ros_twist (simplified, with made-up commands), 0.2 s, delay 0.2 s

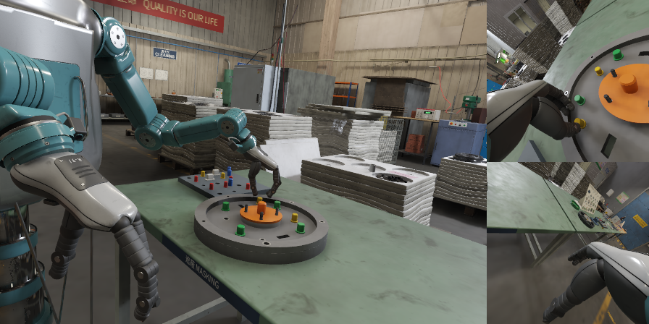R 473 -206 137, 0 0 -100, 100 0 0, 96, tips 15 -12 123, 21 106 124, 4 106 125. L 476 417 66, 0 0 -100, -90 -43 0, 26, tips 15 -26 125, 24 -67 126, 6 -67 125. Base. Camera 693 -434 342, -31 93 -21, 94 34 9

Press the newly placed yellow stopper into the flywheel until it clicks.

right_twist: {linear: {x: 0.000, y: 0.000, z: 0.000}, angular: {x: 0.00, y: 0.00, z: 0.00}}
right_gripper: {position: 0.096}
right_thumb: {thumb_x: 0.000, thumb_y: 0.000, thumb_z: 0.000}
right_index: {index_x: 0.000, index_y: 0.000, index_z: 0.000}
right_middle: {middle_x: 0.000, middle_y: 0.000, middle_z: 0.000}
left_twist: {linear: {x: 0.003, y: 0.004, z: -0.057}, angular: {x: 0.00, y: 0.00, z: 0.00}}
left_gripper: {position: 0.026}
left_thumb: {thumb_x: 0.000, thumb_y: 0.000, thumb_z: 0.000}
left_index: {index_x: 0.000, index_y: 0.000, index_z: 0.000}
left_middle: {middle_x: 0.000, middle_y: 0.000, middle_z: 0.000}
cmd_vel: {linear: {x: 0.000, y: 0.000}, angular: {z: 0.00}}
